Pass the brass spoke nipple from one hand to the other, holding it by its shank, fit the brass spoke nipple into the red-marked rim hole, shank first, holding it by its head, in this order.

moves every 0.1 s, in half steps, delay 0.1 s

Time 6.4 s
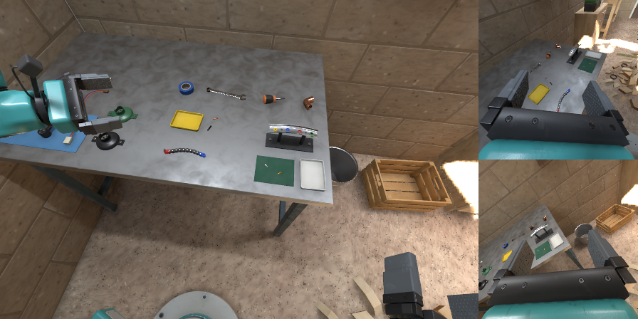C560 R565582252539524589585527455094 L431588338588524541534528410094

hold
R499504507496498500500 L511504499499500498500
R499510519488494502500 L529510498496498497500
R501520536479488503500 L550520495495498496500
R504528548472482504500 L566526491495498496500
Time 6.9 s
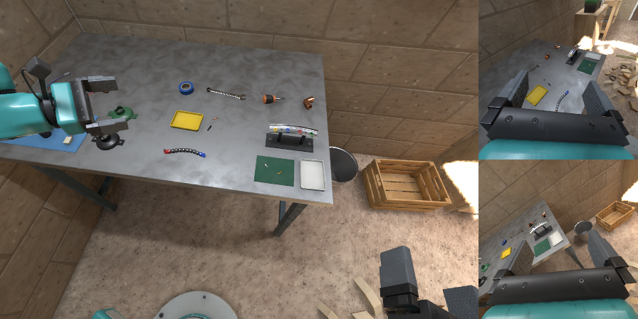C560 R565583255536530588587525456094 L436590338588523541535526410094

R504534557472478506500 L575532491494498497500
R504534557475476509500 L577532490492498498500
R503536560476474511500 L575534491490498499500
R505536559476472511460 L575532491491500500460
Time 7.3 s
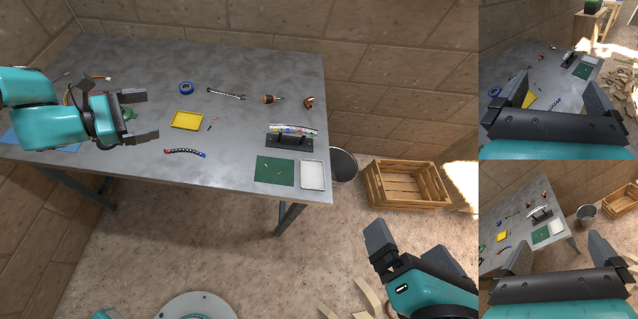C560 R566591267519549585592522467094 L452596336588524541537521409094

R505536563478470510460 L577534490491500500460
R505536563483468511460 L576536488491500500460
R505538563489468513460 L574538489492500502460
R504536562493466513460 L575536491493500504460
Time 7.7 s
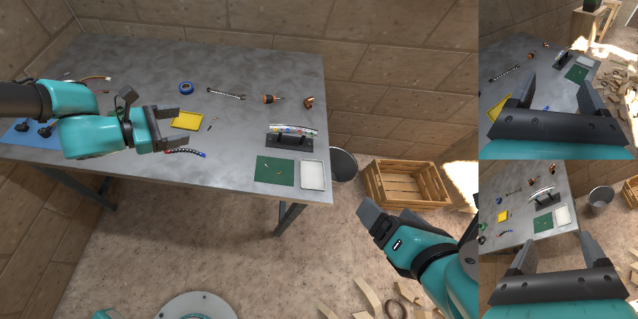C560 R567599281496562579595526485068 L468604334588527540537515408067

R503534560497466515462 L575538491493500504463
R504534557501466515500 L574538489493500504500
R502532554508466514500 L572540490491500505500
R500530550510466515500 L572540490492500507500
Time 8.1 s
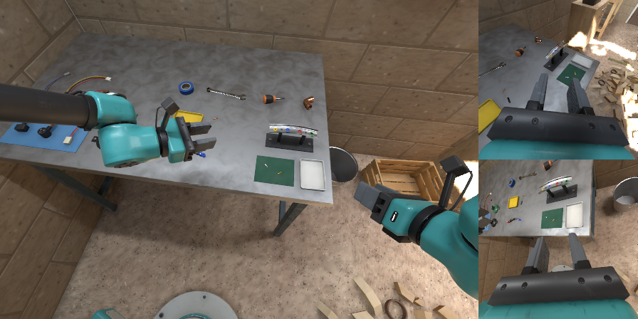C560 R568606294470561574593536509032 L484612332587532538537511408031

R499526544513468516500 L572540490492500507500
R499526539518470515500 L570542491492498507500
R497524536521472514500 L570544491493498508500
R496522534521472514500 L571544493493498508500
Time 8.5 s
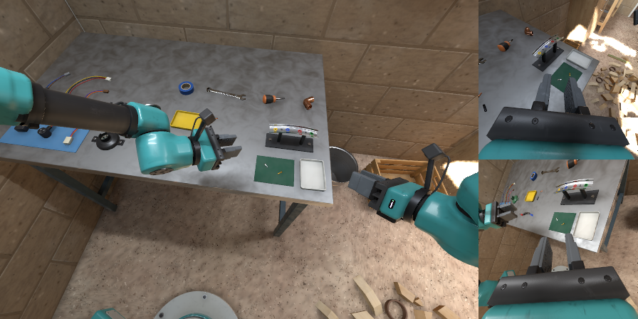C560 R567612303447548570584543534025 L500622330584539537537507408026

R494518531524474514500 L570544494493498508500
R494520526526476513500 L568548495493498508500
R494516522527476512500 L568550495493496508500
R493516520527478512500 L565552498491496509500
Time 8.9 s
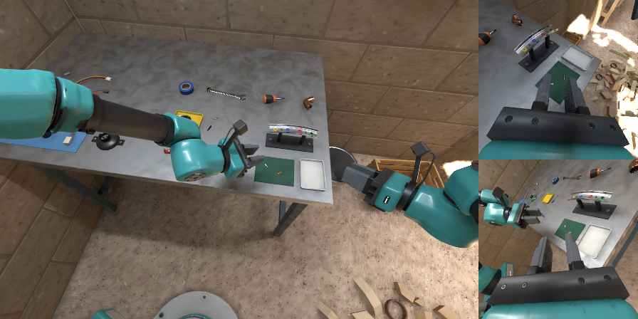C560 R566616310430530565571542557025 L515632328581546536538505408026

R491514516528480514500 L564554499492496511500
R489512513530480513500 L560556501492494511500
R490512510527484512500 L552554503491492512500
R490510508525486512500 L541550507490492510500
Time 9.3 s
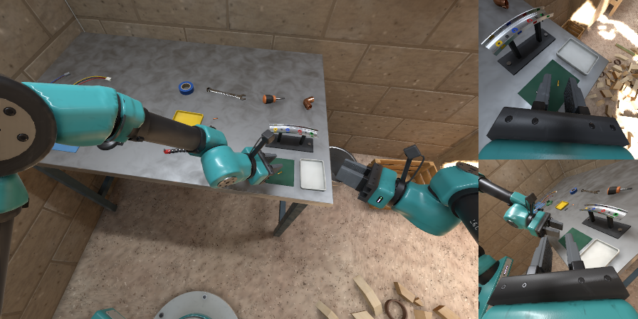C560 R564619313419510557557533575025 L529644328575555536542502409026

R493506504518490508500 L529538507493494508500
R495506503512494505500 L517528507496496505500
R497502499506496503500 L506514503497498504500
L501506502
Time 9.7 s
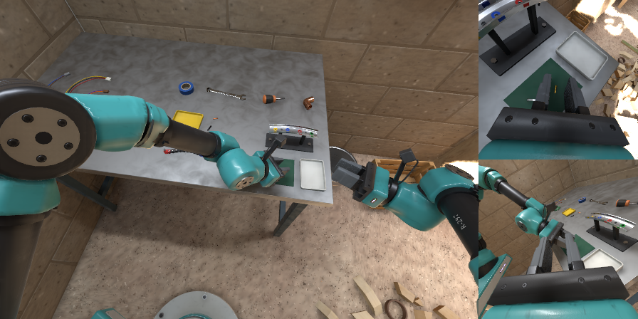C560 R562621314415499552550526582025 L534652330571561536545500411026

R500498500 L500500500
hold
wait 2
L503506501
L504514503
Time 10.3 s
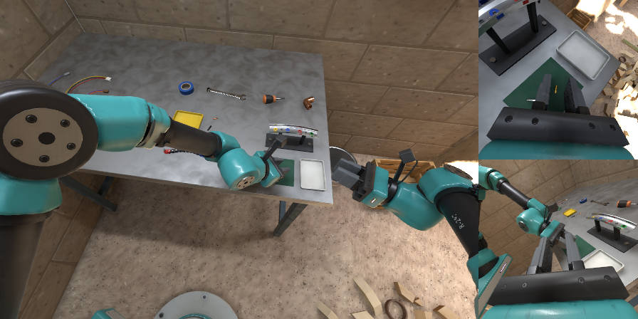C560 R562620314414498552550526583025 L534652330570562536545500411026

L504518503
L504518503
L505516502
L503514501
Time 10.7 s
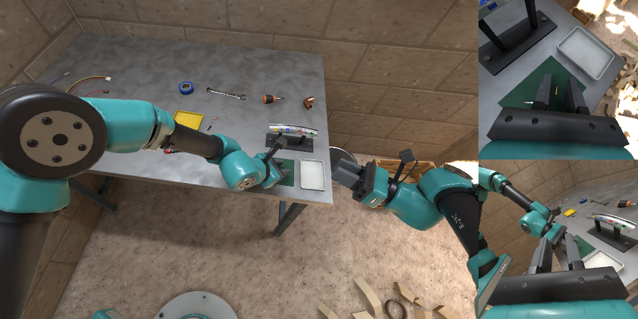C560 R562620314414498552550526583025 L535656330570562536545500411026

L500508500
L500506500
hold
hold
L500502500500500500474
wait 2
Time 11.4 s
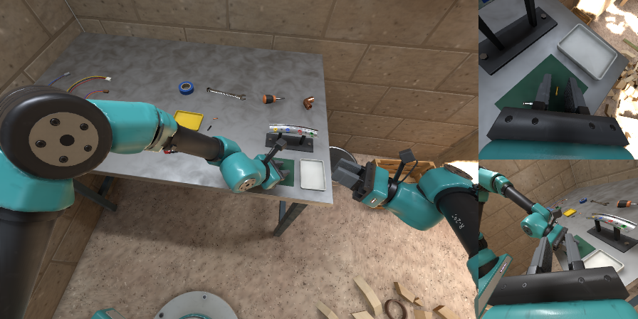C560 R562620314414498552550526583025 L536657330570561536545500411026

hold
hold
hold
hold
hold
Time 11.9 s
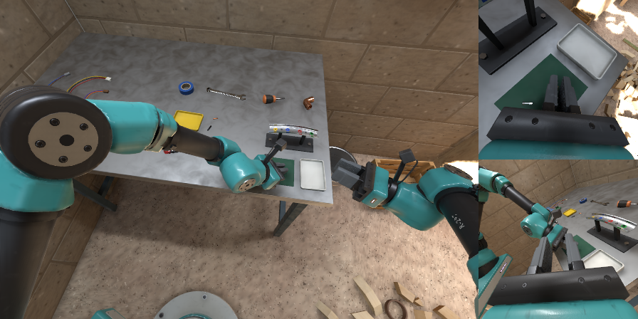C560 R562620314414498552550526583025 L536657330570562536545500411004

hold
hold
R496502502 L500492500502500495500
R493502504 L498480501502500487500
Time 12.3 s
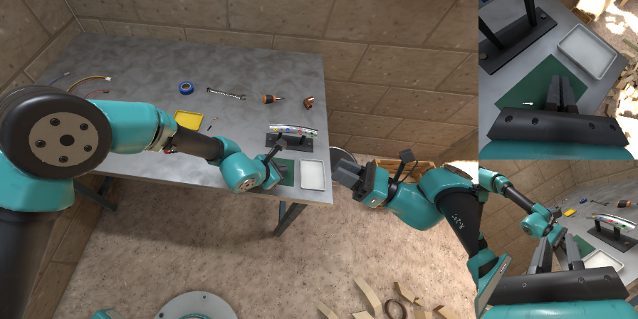C560 R562620314414498552550526583025 L536657330571561536545500411003

R489502506 L497468499505502479500
R487502509 L497460499506506474500
R483504511500502500500 L496454500504510470500
R479506512 L494454501501512468500
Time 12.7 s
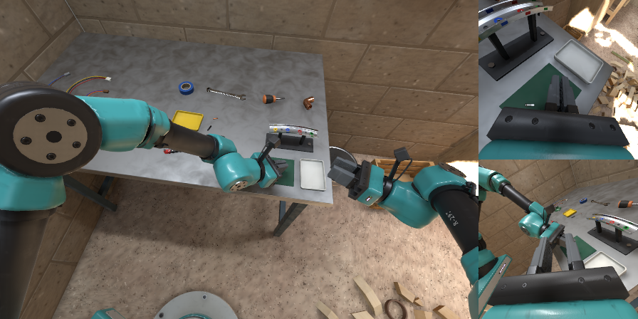C560 R560621316415498552550526583025 L535650330580547536543496410003

R479508512 L494458501500514466500
R478508514 L494460501498516467500
R478506514 L494464501497518470500
R477506512498500501500 L494466501495520471500
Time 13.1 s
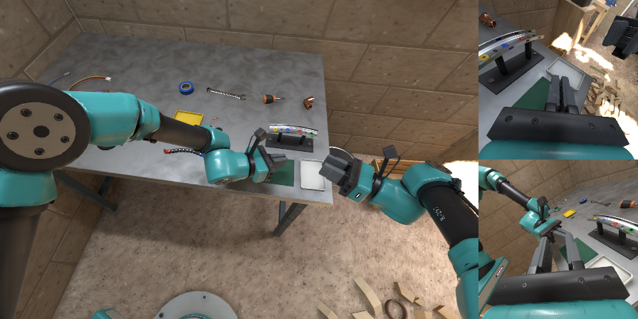C560 R555622318415498552550526582025 L534640330593526526530486406003

R480506513 L495472503495524473500
R480504513 L496474502494526476500
R478504514 L496476502495530478500
R477504512 L498478501497530481500
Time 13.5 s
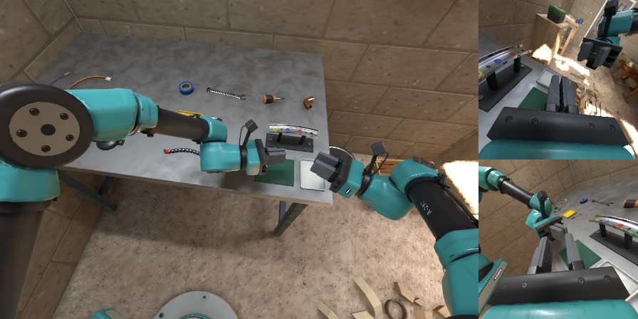C560 R551623321415498553550527582025 L533634331599508508510478403003

R477506512 L498480501496532484500
R479504512 L500482500495534487500
R480504513 L501484502496534493500
R478502514 L503486501497534495500
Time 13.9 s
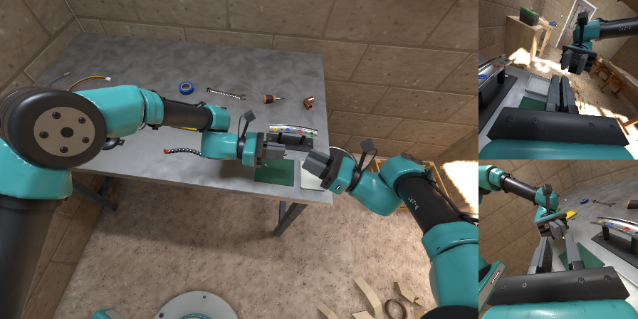C560 R546624324415498553550527582025 L532630331599497483483475405003

R477502512502498499500 L504486498499536498500
R479502512 L505490497500536500500
R483502511 L505492497502530504500
R483500511 L504494498502524504500
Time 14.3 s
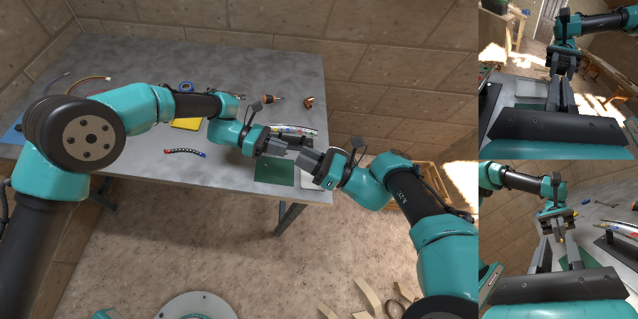C560 R541625327414498552550526583025 L533627331591496458459474413003

R488498507 L504494498502516504500
R493500504 L504498500501508502500
R498500501
L500500500500502500500
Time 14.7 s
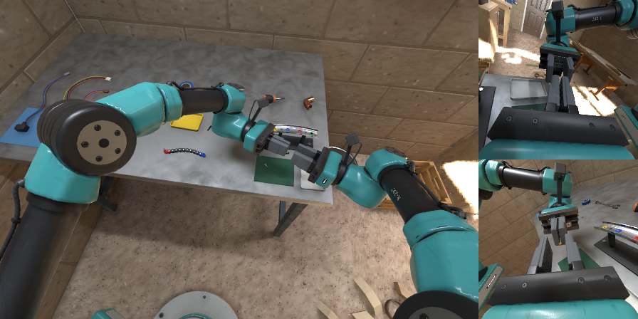C560 R539625328414498552550526583025 L534626331586498449450474417003

hold
hold
hold
R496496505
R490494510
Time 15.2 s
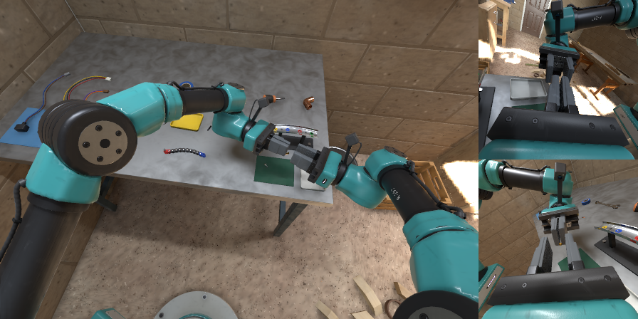C560 R539625328414498552550526583025 L534626331586498448450474417003

R488496511
R491498509
R494498506
R496500505
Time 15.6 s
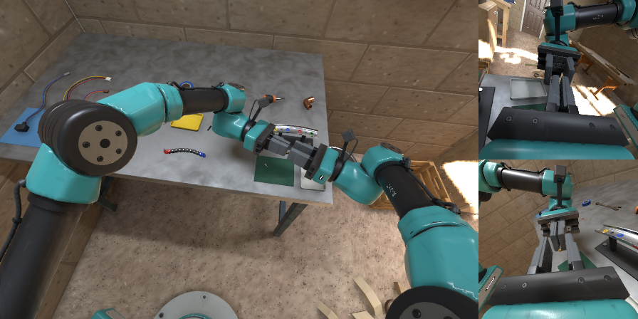C560 R537624330414498552550526583025 L534626331586498448450474417003

R496500502
R498500501
hold
hold
R500500500500500500494
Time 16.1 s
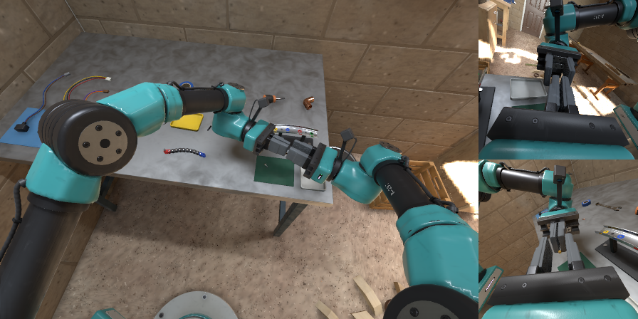C560 R536624331414498552550526583025 L534626331586498448450474417003

hold
R500500500500500500494
R500500500500500500494
R500500500500500500494
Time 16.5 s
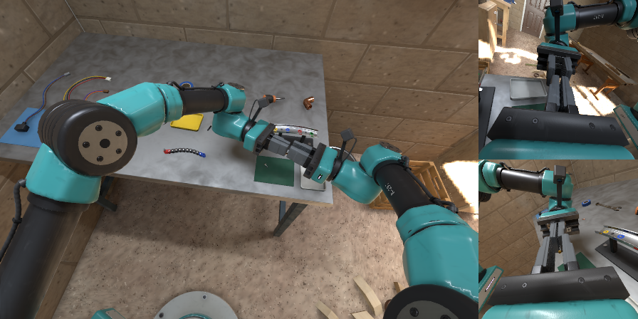C560 R536624331414498552550526583016 L534626331586498448450474417003

R500500500500500500495
R500500500500500500497
R500500500500500500497
hold
